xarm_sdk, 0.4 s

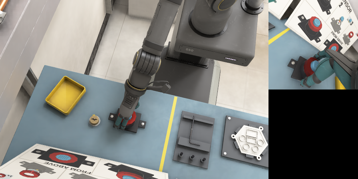R 511 -196 38, -2 -1 -100, 94 -33 -2, 68, tips 13 -1 105, 18 79 105, 3 80 106. Base. Camera 815 -124 929, -41 -8 -91, -24 97 2
arm.set_servo_cartesian([510.6, -196.4, 38.0, -179.0, 0.9, 70.8])
arm.set_gripper_position(717)
arm.move_thumb(12.6, -0.9, 104.5)
arm.move_index(18.0, 79.3, 105.5)
arm.move_middle(3.0, 80.1, 105.7)
base.move(0.0, 0.0, 0.0)

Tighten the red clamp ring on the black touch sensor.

arm.set_servo_cartesian([512.7, -199.8, 43.6, -179.6, 0.1, 127.1])
arm.set_gripper_position(723)
arm.move_middle(3.1, 80.3, 105.7)
base.move(-0.1, 0.0, 0.0)
